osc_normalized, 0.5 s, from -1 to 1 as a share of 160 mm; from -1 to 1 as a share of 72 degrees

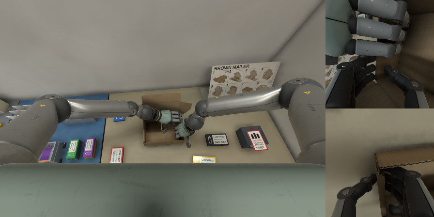R 388 -115 38, 9 13 -99, -8 99 12, 7, tips 0 -13 144, 23 11 145, 0 11 146, -23 11 145. L 455 -93 79, 6 -79 -61, -5 60 -80, 16, tips 0 18 145, 23 -16 147, 0 -16 147, -23 -16 146. Base. Head 0 60. Camera 122 0 813, 50 0 -87, 0 -100 0

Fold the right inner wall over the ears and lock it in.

[-0.001, 0.000, -0.004, 0.000, 0.000, 0.000, 1.00, 0.000, 0.000, 0.000, 0.000, 0.000, 0.000, 0.000, 0.000, 0.000, 0.000, 0.000, 0.000, -0.003, 0.015, -0.044, 0.000, 0.000, 0.000, 0.74, 0.000, 0.000, 0.000, 0.000, 0.000, 0.000, 0.000, 0.000, 0.000, 0.000, 0.000, 0.000, 0.000, 0.000, 0.000, 0.000, 0.000]
